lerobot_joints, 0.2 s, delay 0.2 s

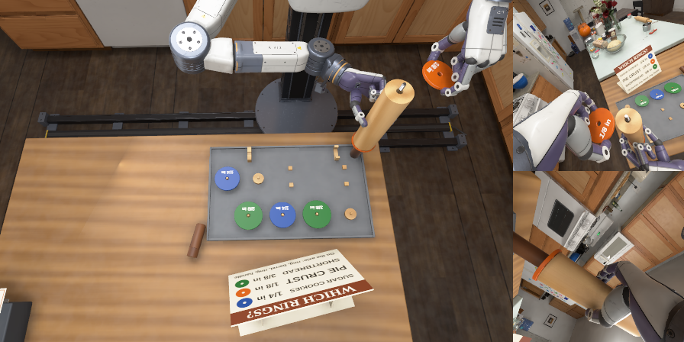R joints 80 32 -98 124 -20 -49 9, 545 59 212, 99 13 0, -13 99 1, 53, tips 15 13 124, 24 81 125, 6 81 125, -10 42 56, -22 42 51. L joints 130 40 -98 101 93 -77 71, 548 115 379, 1 -20 -98, -100 -8 0, 40, tips 15 -9 118, 15 -83 118, 6 -45 63, -11 -43 56, -22 -42 51. Torso joints 701. Base. Camera 920 -243 880, -35 1 -94, 3 100 0
{"right_j1.pos": 79.6, "right_j2.pos": 32.0, "right_j3.pos": -97.7, "right_j4.pos": 123.6, "right_j5.pos": -20.4, "right_j6.pos": -48.7, "right_j7.pos": 8.5, "right_grip.pos": 55, "right_thumb_x.pos": 15.2, "right_thumb_y.pos": 13.0, "right_thumb_z.pos": 124.4, "right_index_x.pos": 23.9, "right_index_y.pos": 80.7, "right_index_z.pos": 125.4, "right_middle_x.pos": 6.4, "right_middle_y.pos": 81.2, "right_middle_z.pos": 125.4, "right_ring_x.pos": -10.4, "right_ring_y.pos": 42.4, "right_ring_z.pos": 56.1, "right_little_x.pos": -21.9, "right_little_y.pos": 41.9, "right_little_z.pos": 51.0, "left_j1.pos": 129.9, "left_j2.pos": 40.2, "left_j3.pos": -98.4, "left_j4.pos": 101.5, "left_j5.pos": 93.3, "left_j6.pos": -77.0, "left_j7.pos": 71.3, "left_grip.pos": 42, "left_thumb_x.pos": 14.8, "left_thumb_y.pos": -8.9, "left_thumb_z.pos": 118.1, "left_index_x.pos": 14.5, "left_index_y.pos": -82.8, "left_index_z.pos": 118.1, "left_middle_x.pos": 6.1, "left_middle_y.pos": -44.9, "left_middle_z.pos": 63.0, "left_ring_x.pos": -10.5, "left_ring_y.pos": -43.0, "left_ring_z.pos": 55.7, "left_little_x.pos": -22.0, "left_little_y.pos": -41.8, "left_little_z.pos": 50.6, "t1.pos": 701.2, "forward.pos": 0.0, "left.pos": 0.0, "turn_left.pos": 0.0}

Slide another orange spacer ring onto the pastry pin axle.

{"right_j1.pos": 79.4, "right_j2.pos": 32.2, "right_j3.pos": -97.7, "right_j4.pos": 123.5, "right_j5.pos": -20.5, "right_j6.pos": -48.5, "right_j7.pos": 8.7, "right_grip.pos": 40, "right_thumb_x.pos": 20.9, "right_thumb_y.pos": 54.0, "right_thumb_z.pos": 112.4, "right_index_x.pos": 22.1, "right_index_y.pos": 58.6, "right_index_z.pos": 121.5, "right_middle_x.pos": 5.9, "right_middle_y.pos": 62.0, "right_middle_z.pos": 120.5, "right_ring_x.pos": -10.6, "right_ring_y.pos": 42.6, "right_ring_z.pos": 55.9, "right_little_x.pos": -21.2, "right_little_y.pos": 41.1, "right_little_z.pos": 51.7, "left_j1.pos": 129.8, "left_j2.pos": 38.2, "left_j3.pos": -98.5, "left_j4.pos": 100.9, "left_j5.pos": 92.9, "left_j6.pos": -77.5, "left_j7.pos": 72.0, "left_grip.pos": 26, "left_thumb_x.pos": 16.7, "left_thumb_y.pos": -31.1, "left_thumb_z.pos": 115.3, "left_index_x.pos": 17.4, "left_index_y.pos": -62.8, "left_index_z.pos": 114.3, "left_middle_x.pos": 6.1, "left_middle_y.pos": -44.4, "left_middle_z.pos": 63.2, "left_ring_x.pos": -10.3, "left_ring_y.pos": -42.5, "left_ring_z.pos": 55.9, "left_little_x.pos": -21.3, "left_little_y.pos": -41.0, "left_little_z.pos": 51.2, "t1.pos": 701.2, "forward.pos": 0.0, "left.pos": 0.2, "turn_left.pos": 0.0}
